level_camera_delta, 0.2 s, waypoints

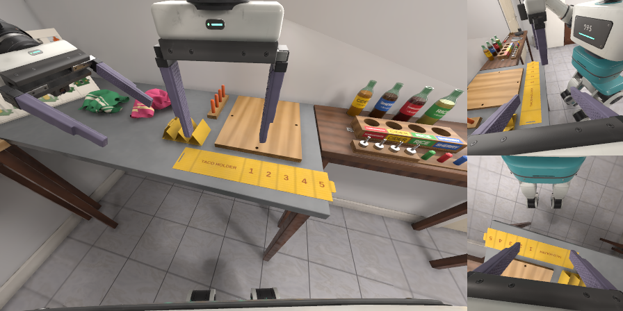R -16 177 222, 0 100 0, -99 0 11, 125. L -220 181 274, 80 58 -19, -24 0 -97, 128. Base. Head -1 47. Camera 400, 0 74 68, 100 0 0

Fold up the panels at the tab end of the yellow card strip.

R532514501499525501497 L503501500500500500497 B500500500 E501500
